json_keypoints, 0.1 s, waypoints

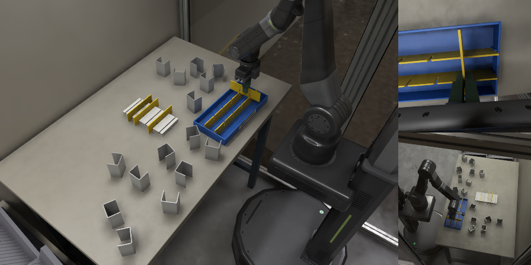R 398 -101 79, -5 0 -100, -7 -100 0, 2. Base. Camera -22 839 960, 38 -54 -75, -82 -57 0
{"arm": {"points": [404.0, -100.8, 198.5, 398.5, -89.7, 78.6, 397.1, -111.7, 78.7]}, "base": [0.0, 0.0, 0.000]}

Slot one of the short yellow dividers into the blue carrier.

{"arm": {"points": [405.5, -99.6, 188.5, 400.1, -89.5, 68.6, 398.8, -109.5, 68.7]}, "base": [-0.1, -0.1, 0.000]}
